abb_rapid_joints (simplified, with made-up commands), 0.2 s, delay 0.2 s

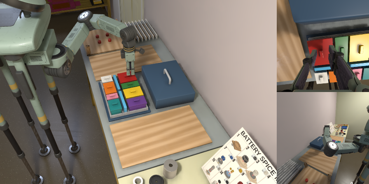R joints -71 103 72 120 70 99 -59, 612 59 120, 1 0 -100, 11 -99 0, 33. Torso joints 610. Base. Camera 609 -1097 1082, 3 71 -70, 100 -5 -1
MoveAbsJ [-71.3,102.7,71.8,120.3,70.1,98.6,-58.6], v10, fine, tool0;
g_MoveTo 32.6;
Set_torso [610.5];
Set_base [0.0,0.0,0.0];

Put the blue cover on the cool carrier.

MoveAbsJ [-66.1,105.3,73.3,111.9,69.6,98.9,-38.0], v200, fine, tool0;
Set_torso [611.5];
